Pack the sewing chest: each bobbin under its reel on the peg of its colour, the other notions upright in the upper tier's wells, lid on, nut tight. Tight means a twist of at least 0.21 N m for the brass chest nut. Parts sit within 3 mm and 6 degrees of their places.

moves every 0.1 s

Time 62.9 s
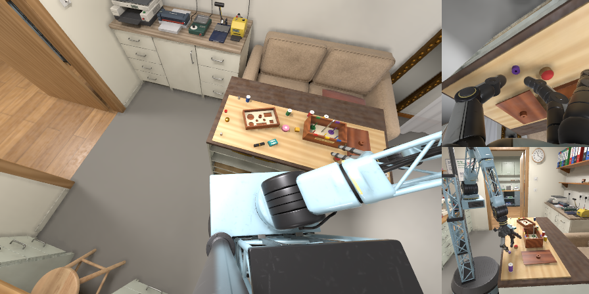C564 R688721328509599514437495577036t500469676i530625657m500528678r470625656e647544294

R501500502489507508500
R502503501490507507500
R502505502491506506500
R501504501494504503500
hold
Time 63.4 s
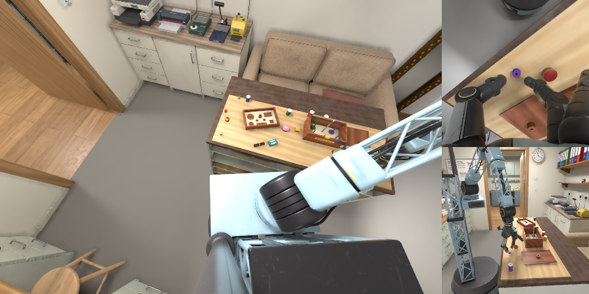C564 R688722328500600501445500583035t500470676i530625657m500528678r470625656e642547312

R500500499499500500500
hold
hold
hold
R499499500
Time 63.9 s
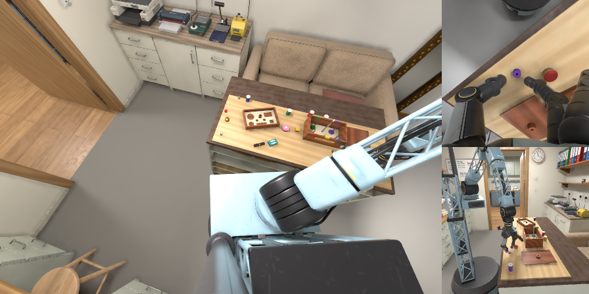C564 R689722328500600500444500583035t500470676i530625657m500528678r470625656e642547314

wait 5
R500501499
hold
hold
hold
R498506500t500502500m500498500
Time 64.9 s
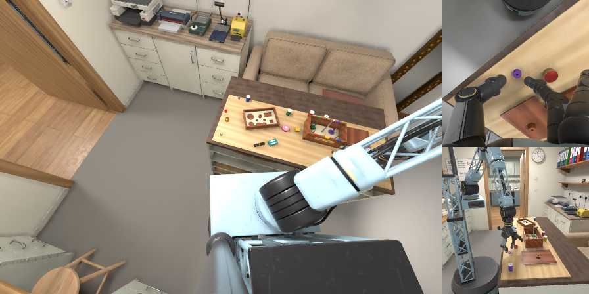C564 R689722328500600500444500583035t500470676i530625657m500528678r470625656e642547314

R497512500t500505500m500495500
R498515500
R499514501t500505500m500495500
R500510500t500505500m500495500
R500507500t500505500m500495500
